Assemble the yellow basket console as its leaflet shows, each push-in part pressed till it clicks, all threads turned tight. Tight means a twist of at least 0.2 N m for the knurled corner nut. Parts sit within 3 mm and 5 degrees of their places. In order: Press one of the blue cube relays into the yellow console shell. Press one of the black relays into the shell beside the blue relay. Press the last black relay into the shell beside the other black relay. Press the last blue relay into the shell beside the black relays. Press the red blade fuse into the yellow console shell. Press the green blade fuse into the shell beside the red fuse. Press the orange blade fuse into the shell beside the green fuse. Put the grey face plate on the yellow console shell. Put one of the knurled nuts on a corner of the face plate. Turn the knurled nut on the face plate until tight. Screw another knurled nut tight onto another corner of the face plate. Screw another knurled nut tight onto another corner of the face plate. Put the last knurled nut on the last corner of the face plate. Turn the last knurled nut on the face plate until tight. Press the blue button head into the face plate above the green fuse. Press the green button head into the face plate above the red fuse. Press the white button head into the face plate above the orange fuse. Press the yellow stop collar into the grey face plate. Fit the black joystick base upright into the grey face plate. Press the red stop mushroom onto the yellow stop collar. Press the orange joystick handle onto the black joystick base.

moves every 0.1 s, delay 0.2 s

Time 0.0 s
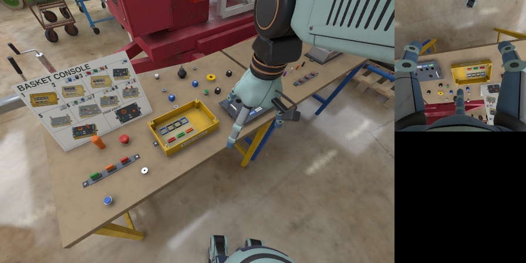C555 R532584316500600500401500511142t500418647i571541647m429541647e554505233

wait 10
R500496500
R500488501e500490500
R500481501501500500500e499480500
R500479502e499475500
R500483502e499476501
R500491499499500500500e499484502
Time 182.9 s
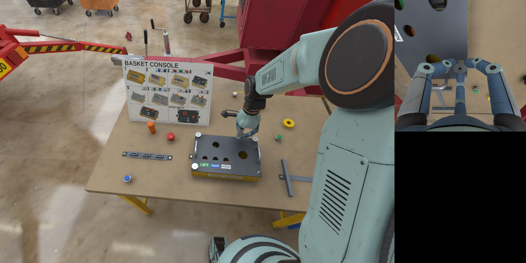C555 R549646346501600497557502582019t500483646i516509646m485509646e551523286

R513489461499465500500
R513493460499466500500
R512498461499467500500
R512506463499466500500
R511513466499467500500
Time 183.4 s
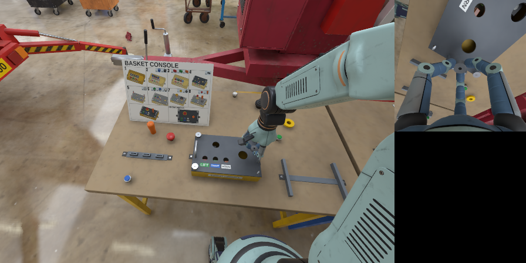C555 R556640325502600498495502600019t500483646i516509646m486509646e554513268

R507519477499475500500
R504520488499484500500
R501513496500492500500
hold
Rt500516492i484489490m517487489
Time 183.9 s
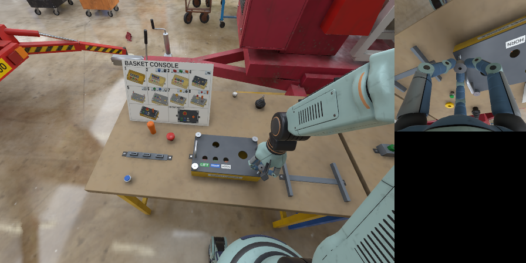C555 R561648310502600499447502585019t500483646i516509646m486509646e555511265

hold
R500501500
R501504500499500500500
R501508500498500500500
R501509500
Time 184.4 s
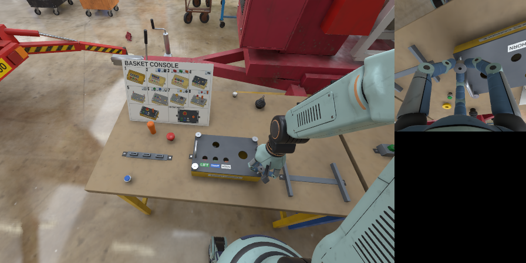C555 R561649310502600499445502583019t500482646i516509646m485509646e555512266

R500508500
R500505500
hold
hold
hold
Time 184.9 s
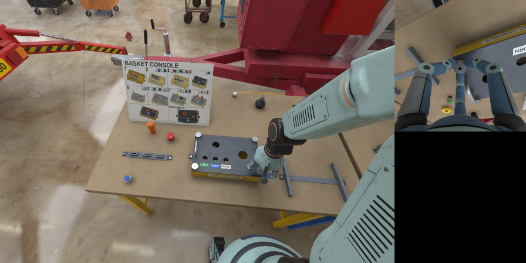C555 R561653310502600497445503583019t500482646i515509646m485508646e556514270

R500502500501500501500
R500503500
R501504499501500501500
R501504499502500502500
hold
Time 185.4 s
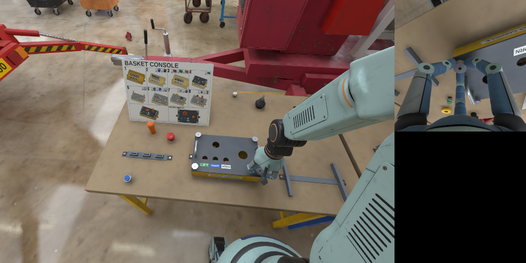C555 R561654310501600499445502583019t500482646i516509646m485508646e556514271

R500501500
hold
hold
R500500499500519500500m516486489
R500500499500537500500
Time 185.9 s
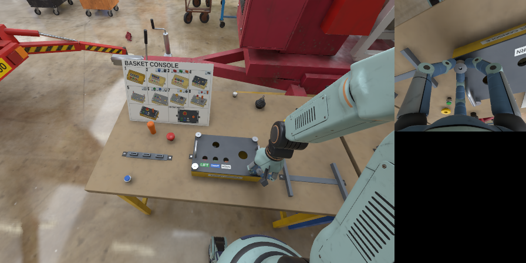C555 R561655310500600500445500583019t500483646i516509646m485509646e557514272

R500500500500543500500
R500500500500540500500t500512494i488491493m513489492
R500500500500524500500t500504498i496497498m504496498
R500500500500508501500t500499500i501501500m499501500
Rt500497500i502502500m497502500
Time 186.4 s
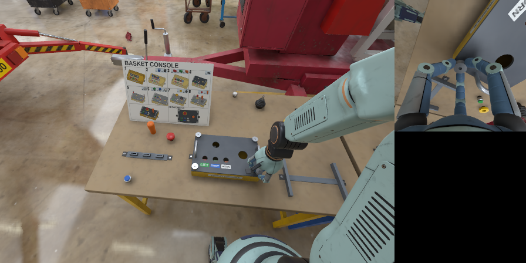C555 R561655310500600500505500600019t500482646i516509646m486509646e557514272

R500500499500500500500t500496500i503502500m496502500
Rm497501500
hold
Rm498501500
R501500501t500499500
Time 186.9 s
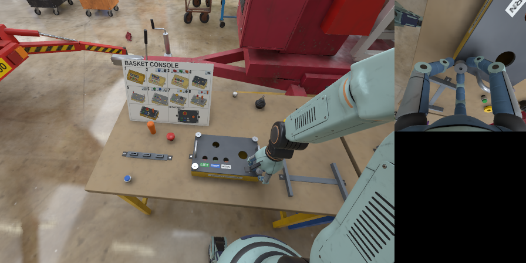C555 R561655310500600500508500600029t500478647i520511646m481511646e557514271

R509500505
R514501508i500501500m499500500
R503501507
R488500506
R477500504
R476500502
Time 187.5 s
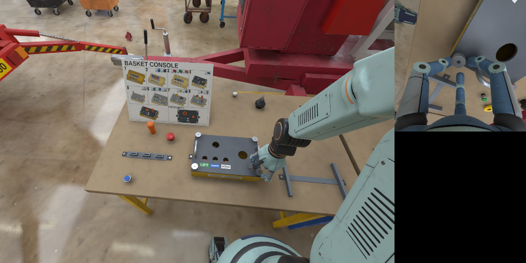C555 R563655312500600500508500600032t500474647i520512646m480512646e558515273

R489500493t500506498
R503500481t500503499
R510500470t500501500
R512500466m500496500
R512500489t500499500m503487498
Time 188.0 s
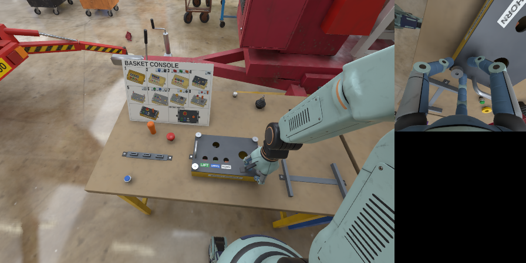C556 R558655308500600501508499600034t500477646i520512646m480521647e555514271

R514500520m502494499
R515501530m500498500
R512500526i498503500
R500501516i491506500
R485501506i492503499
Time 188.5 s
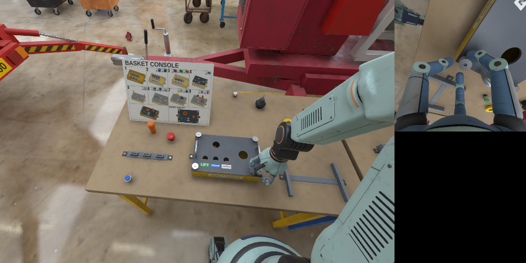C555 R565655310499600500508500600035t500476646i529507647m479511647e559514271

R475500502i497502500
R474500501t500504499i499501500
R487500493t500506499
R504500481
R511500470t500501500
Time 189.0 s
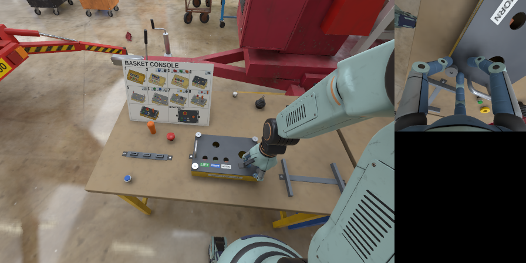C555 R557655312500600500508500600032t500475647i520512647m479512647e555515273

R512500466m500495499
R512500490t500499500m503488498
R514500520
R515501530m500498500
R513500527i498503500
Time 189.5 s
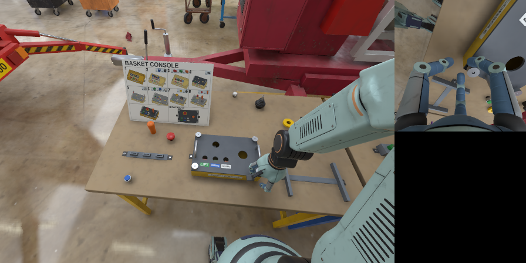C555 R562655305500600500508500600031t500477646i521511647m480512647e557513269

R499501515i490507499m500501500
R484501506i492503499
R475500502i497501500
R474500501
R488500493t500507498i501499500
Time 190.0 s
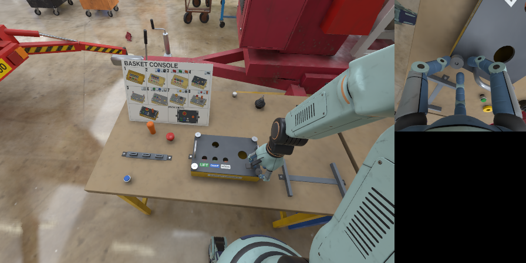C555 R561655313500600500508500600034t500471648i520513647m480512647e557515274

R504500481t500503499
R511500470t500501500
R511500466m500496500
R512500490t500499500m504490498
R514500520m502495499
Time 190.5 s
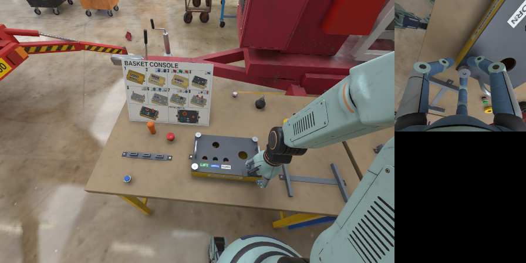C556 R559655304500600500508500600035t500477646i520512647m476519648e555513269

R515501529
R512500527i498503500m499499500
R500500516i490507499
R484500506i491503498
R475500502i497502499
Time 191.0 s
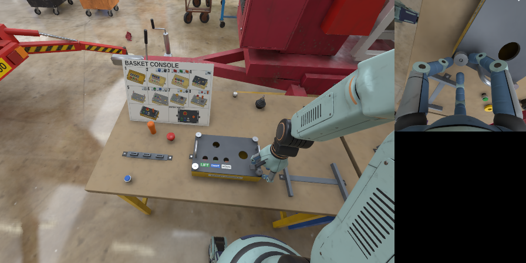C555 R565655312499600500508500600033t500476646i524510647m480511646e559515272

R474500501t500505499i499500500
R488501493i501499501
R504500481
R511499470
R511500466t500499500m500496500
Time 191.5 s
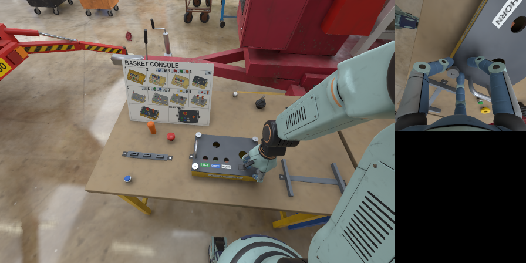C556 R557655311500600500508500600031t500477646i520512647m481515647e555515272

R512501490m505490498
R514500521m502495499
R515500530m500497500
R513500526i498503500
R500501516i490507499
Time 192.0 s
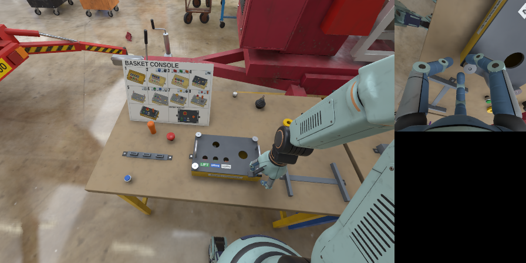C555 R564655307499600500508500600034t500476646i527504647m480512646e558514270

R484500506i491503498
R475500502i497501499
R475500501t500505499
R488500493t500507499i501499500
R503500481t500503500
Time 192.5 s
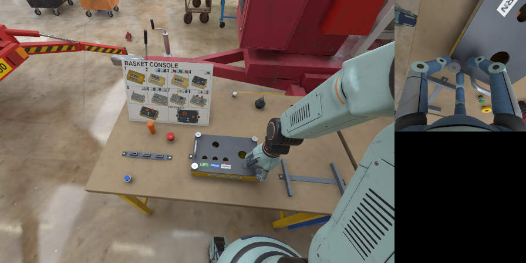C555 R558655313500600500508500600033t500472647i519512646m480511647e556515274

R510500470
R512500466t500499500m500496499
R512500489m503488498
R514500520
R515501530m500498500
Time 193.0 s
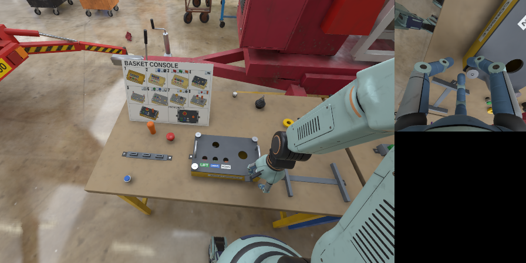C555 R560655302500600500508500600032t500477647i520511646m479515647e556513268

R512501526i498503501
R500501516i491506500
R485500506i491504499
R475500502i497502499
R474500501
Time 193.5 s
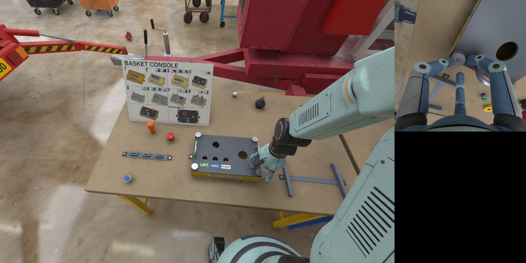C555 R564655313500600500508500600033t500474647i522510647m480512647e558516273

R488500493t500506498
R504500481
R511500470t500501500
R511500467t500499500m500496499
R512500489m504490498
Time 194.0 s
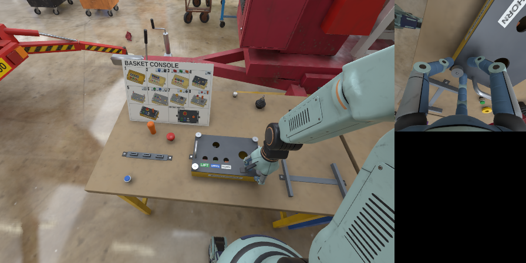C556 R558655308500600501508499600034t500477646i520512646m480521648e555514271

R514500519m502494498
R513501528m500497500
R511500525i498503500
R508501514i491507500
Ri492502499
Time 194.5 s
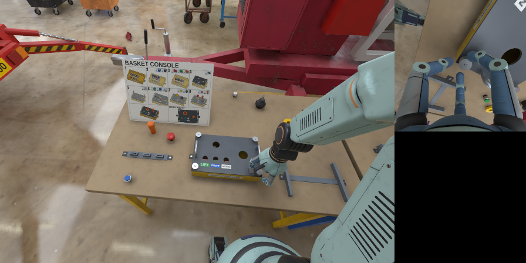C555 R564655310499600500508500600035t500476646i529508647m480511646e558514271

Ri497501500
hold
R498500501i501500500
R491500502
R483500503
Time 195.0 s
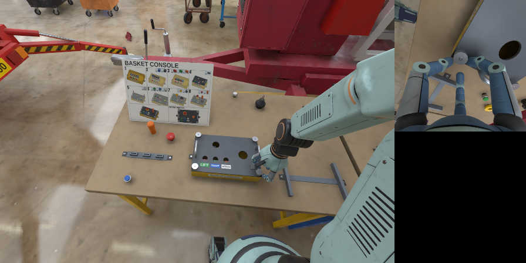C555 R566655312500600500508500600031t500476646i520512647m480511647e559515273

R477500503t500501500
R476500502
R489500493t500506499
R504500481t500503500
R511500470t500501500
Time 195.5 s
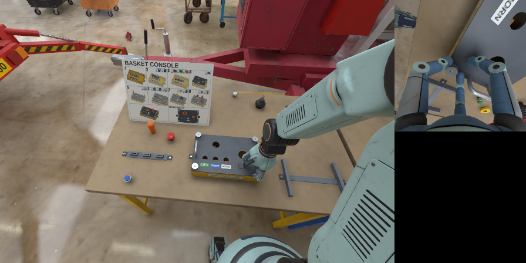C555 R556655312500600500508500600031t500476647i521512647m480511647e555515273

R512500466t500499500m499496500
R512500489m503489498
R514500520m502494498
R515501530m500497499
R513500526i497503500
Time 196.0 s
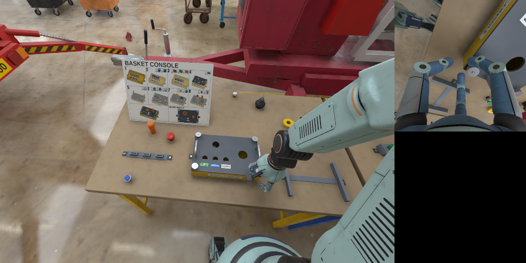C555 R562655305500600500508500600032t500477647i521511647m480514647e557513269

R500500517i491507500
R484500507i491502498
R475500502i496502499
R473500501i498502500
R486500493t500507498i500501500
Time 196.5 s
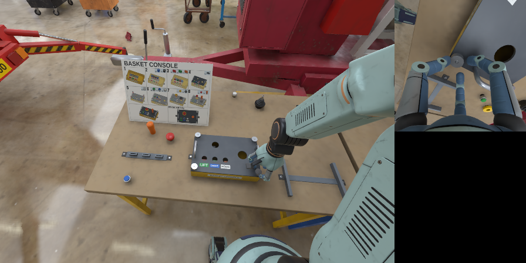C555 R561655313500600499508501600034t500471648i521510646m480511646e557516274

R503500481t500503499
R511500469
R512500466t500499500m499496500
R514500486m495485501
R516500513m500479499
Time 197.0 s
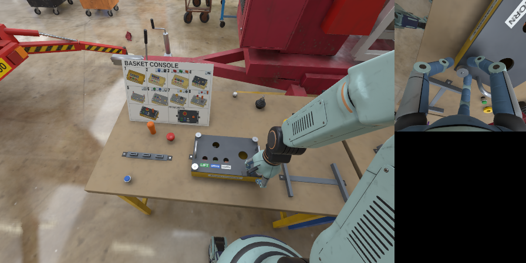C556 R559655305500600501507499600038t500477646i520512646m486533645e556514269

R515500528m500492499
R512500527i498503501m500497500
R499500520i493514502m500500501
R486500514i488523503m500501500
R480501505i488517500
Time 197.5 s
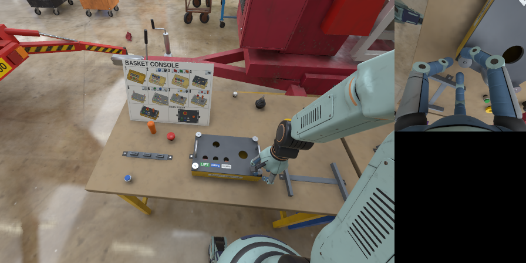C555 R565655311499600499507501600037t500476646i531492644m480511647e559515273

R479500500t500505499i497503499
R494500494t500507499i501498500
R510500490500497500500t500505499
R511500493500483501500t500501500i501498500
R504500497500467501500t500505500i496496500m504498500
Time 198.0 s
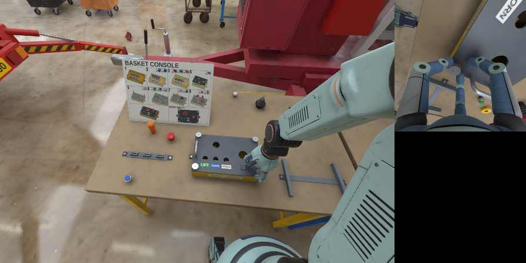C555 R559655311500600500507500600031t500477647i520513647m480512646e556515273

R500500500500461500500
R499500500500462499500t500505500i495497500m504498500
R500500500500476500500t500501500i495497500m504497500
R500500500500491500500i495497500m501500500
Rt500506498i494496497m507497497
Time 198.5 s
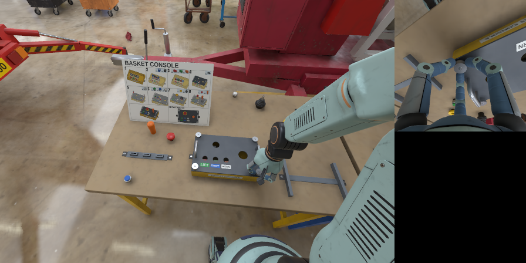C555 R561655310500600500451500587023t500481647i516509647m482510647e557515272

Rt500514493i484491490m516492491
Rt500517492i481488487m520490488
hold
R500500500500502500500
R500499500500509500500t500514493m519492490
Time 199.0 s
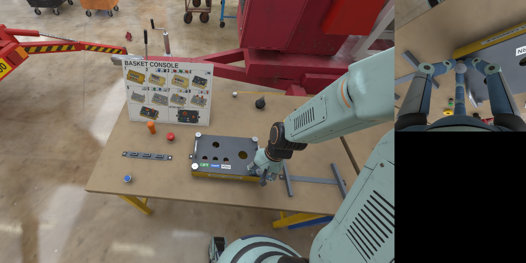C555 R561656310500600500448500585019t500483646i515509647m483508646e557515272

R500499500500517500500
R500500500500520500500
R499499500500521500500t500516492i479489487m518489489
R499499500500521500500t500518491i475489485m519486488
R499500501500521500500t500520489i472489482m520483485
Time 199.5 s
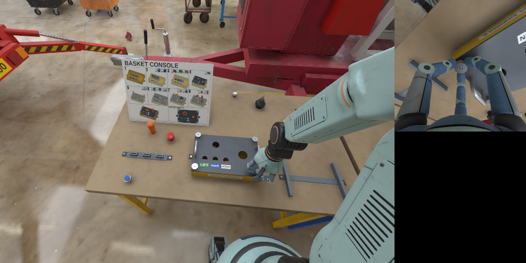C555 R561656310500600500471500596019t500483646i517506647m486511646e557515272

R499499501500521500500t500518491i474492485m518483487
R500499500501521500500t500514493i479497489m513484490
R501499500501521500500t500516492i476497488m515482489
R500499501500521500500t500518490i473497485m517478486
R500499501500521500500t500520489i470497483m518476484
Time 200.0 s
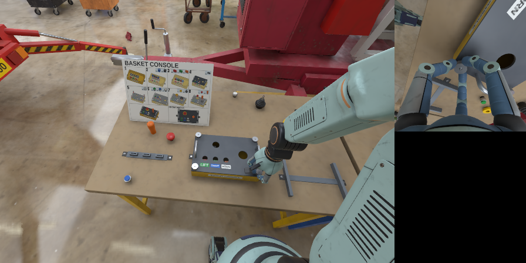C555 R561656310500600500510500599018t500484646i516502646m488514645e557515272

R501499501500520500500i470499483m516474484
R501499501500515500500i469501483m515472484
R501499501500511500500t501520489i468502483m514471484
R501499501501508500500
R501499501501508500500t501520489i468504483m513469483
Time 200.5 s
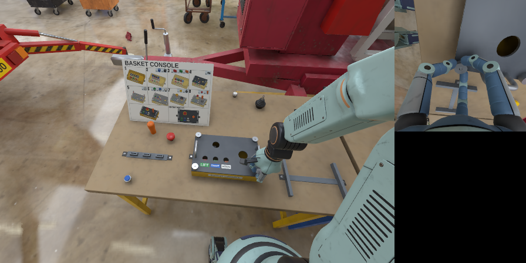C555 R561656310500600500542500591018t500484646i517500645m490515645e557515272

R500500500500499500500
Rt501520489i467506484m512468483
R501500500t501520489i468507484m513467483
Rt501520489
Rt502520489
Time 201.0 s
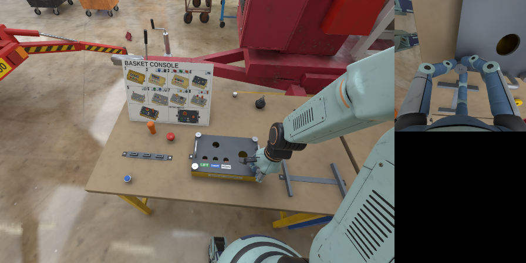C555 R561656310500600500544500590017t500484646i516501645m488514645e557515272

Rt501514493i476501489m513478488
R500499500t500504498i493500498m504494498
Rt500499500i501501500m499500500
Rt500497500i503502500m497501500
Rt500495500i505505500m494501500
Rt500490500i508509500m489502500
Rt500492500i505510501m489499501
Ri502508501m494497501
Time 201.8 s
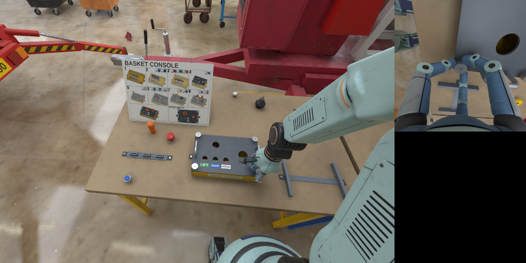C555 R561656310500600500544500590024t500481646i519502645m486517646e557515272

hold
R498497500t500495500i504504500m496501500
R492487500i504503500
R483479500
R465482499500499500500m498500500
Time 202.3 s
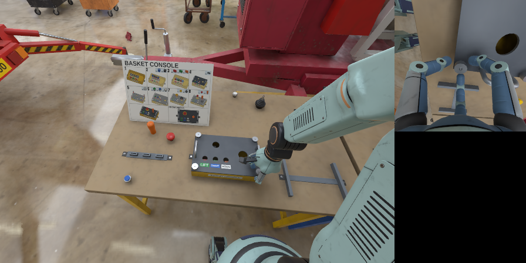C555 R560655310500600500545500590040t500472646i524513646m476515647e556514271

R450489499i501501500m499500500
R441494499499499501500
R437497499499498501500
R437500499
R438501499500499501500
